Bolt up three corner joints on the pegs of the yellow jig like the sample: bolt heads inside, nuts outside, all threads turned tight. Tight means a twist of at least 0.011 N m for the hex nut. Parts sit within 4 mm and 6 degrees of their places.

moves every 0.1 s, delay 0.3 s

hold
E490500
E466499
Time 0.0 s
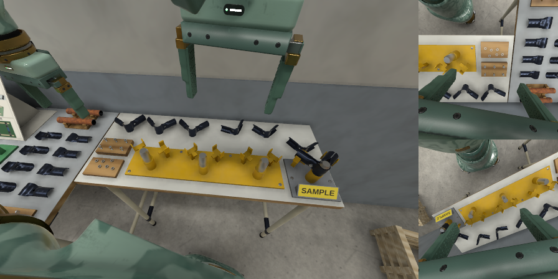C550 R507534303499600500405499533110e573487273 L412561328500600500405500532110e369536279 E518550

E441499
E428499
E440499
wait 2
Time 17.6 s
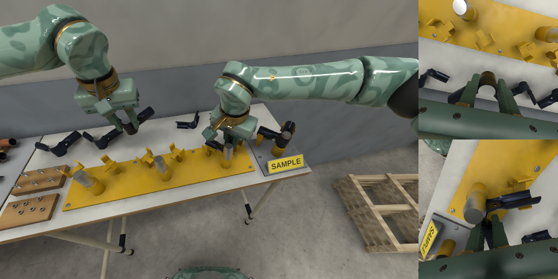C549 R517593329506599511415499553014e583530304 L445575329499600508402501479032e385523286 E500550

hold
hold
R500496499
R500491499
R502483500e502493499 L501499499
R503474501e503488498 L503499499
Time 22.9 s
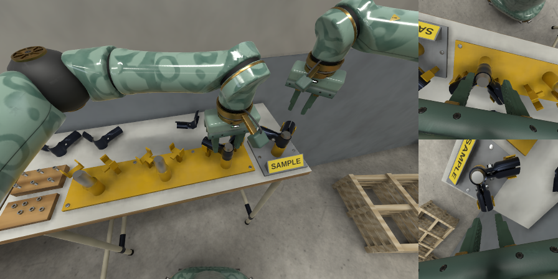C549 R566572345506599511415499553025e612519286 L510582317498600508402500479046e438528308 E500550

R486515520503504494500 L436496515498503500500e444500482
R488512516503504495500 L436496515498503500500
R494505509 L436495515498503500500
R498501502 L437495515498503501500
L439495514498503501500
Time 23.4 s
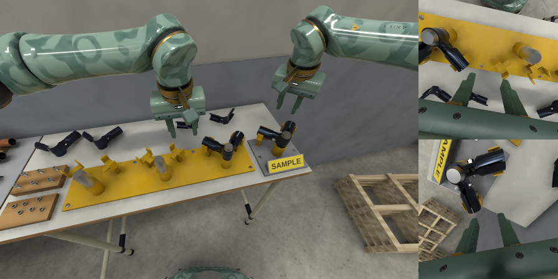C549 R561578353514598513418504558034e603520293 L480577325500600505401500484046e411525303 E500550

L444496513498503500500
L457497510498502500500
L472498507
L487499503500501501500
L496499501
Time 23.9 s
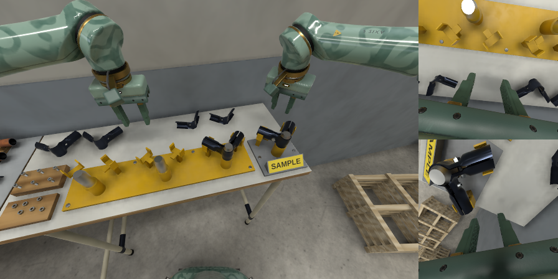C549 R559580355517598515420505559034e600521296 L447575334501600501400501490046e389523289 E500550

hold
hold
B500501501
B503508510
B508521526
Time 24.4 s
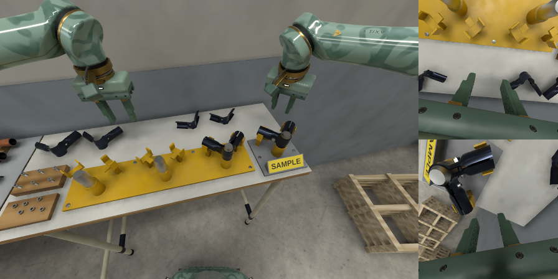C549 R559580355517598515420505559034e600521295 L440575336500600500400500492046e386522287 E500550

B511531539
B512535544
B510529537
R503499498 B506516520
hold
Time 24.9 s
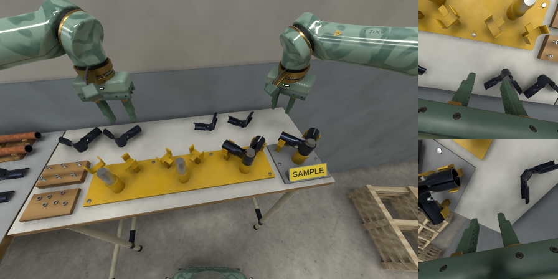C550 R559580355516598515420505559034e604521292 L440575336500600500400500491046e390522288 E500550

hold
hold
hold
hold
hold
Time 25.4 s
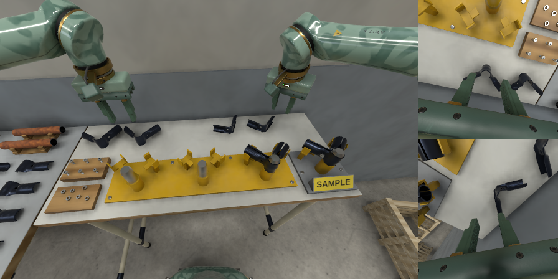C549 R559580355516598515420505560034e599521296 L440575336500600500400500492046e385522287 E500550

hold
hold
hold
R500506503 L500507503
R499514507 L500515506
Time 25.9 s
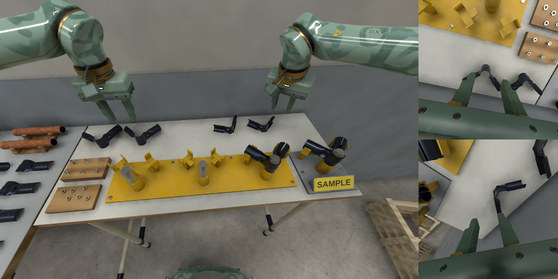C549 R559580355516598515420505559034e600521295 L440575336500600500400500491046e386522287 E500550

R499522513 L499525511
R499526515 L498530513
R498524513 L499527511
R499517509 L499519508
R500508505 L499510504
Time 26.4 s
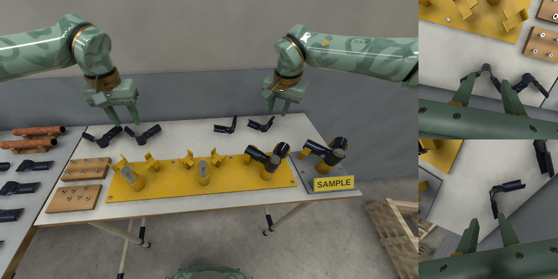C549 R559587359517598514420505560034e598524297 L439583340500600500400500491046e387525288 E500550

R500502501
hold
hold
R500505499 L501508499
R500511499501501500500 L501518499501501500500
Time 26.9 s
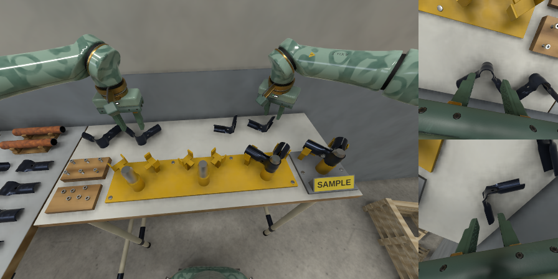C549 R559593363517598514420505559034e595529300 L439590343500600500400500492046e389530290 E500550

R500518499 L501525499
R499522498 L501527499
R499522498 L501521499
R500518499 L500512499
R500512500 L500505499
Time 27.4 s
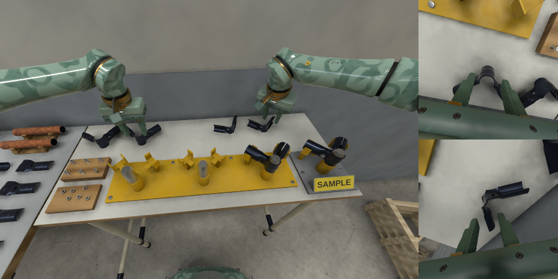C549 R558599363517597515420504560034e595531300 L440598342500600501400500492046e389533290 E500550

R500507499
R500503499
L500499500
hold
R500499500500500500492 L500499500500500500492
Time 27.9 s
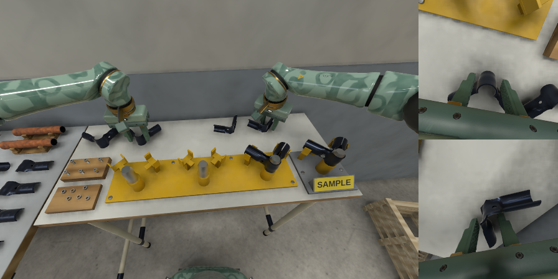C549 R558607363517597515420504560034e594536300 L440604342500600501400500492046e389537291 E500550

hold
R500499499500500500492 L500499499500500500492
hold
R500499499500500500492 L500499499500500500492
hold
R500499500500500500494
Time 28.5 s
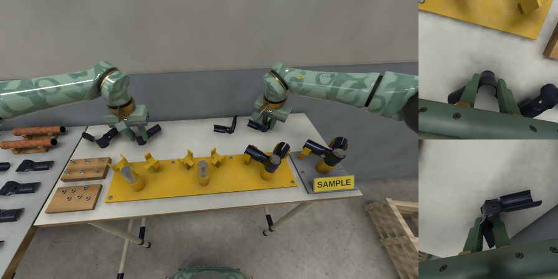C549 R558607363517597515420505560018e594536300 L440604342500600501400500492032e389537291 E500550

hold
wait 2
R500495499 L500495500
R499489499 L500489500
R495482496501500500500 L500479499
R489476490 L500469498501500500500
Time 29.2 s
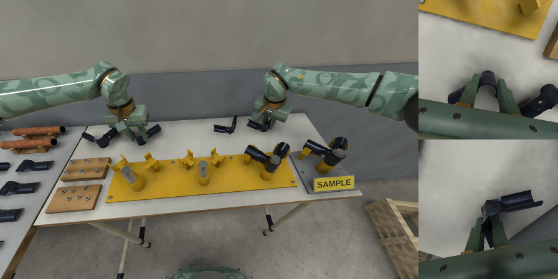C549 R558607363517597515420505560014e594536300 L440603342500600501400500492032e389536291 E500550

R480471483501501500500 L501459498502500500500
R471470476 L501454496503500500500
R465470471501501501500 L501456488503500500500
R461470468501502501500 L502464479503500500500
R459472467501502500500 L503477471503500501500
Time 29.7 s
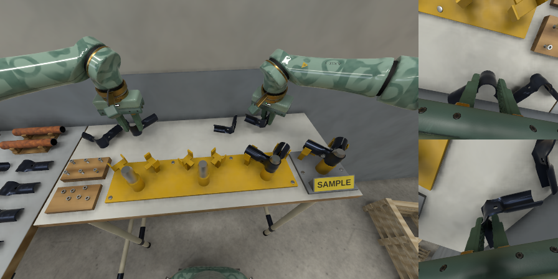C549 R552595358517597517421504561014e594530300 L440588342500600503400500492032e388530290 E500550

R459475467501502500500e481488506 L503489466502500501500
R459482467 L502496471501500500500
R458488467501501501500 L502499479
R457494466 L502500489500500500500
R457497465501501501500 L501500496
